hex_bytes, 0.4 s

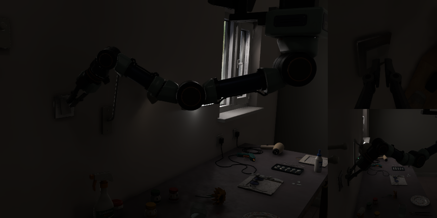R -336 159 1184, -64 71 29, 64 71 -29, 9. Base. Camera 1423, 0 15 99, 100 -3 0

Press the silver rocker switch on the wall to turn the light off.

808A585B180A7E67F9384800800800
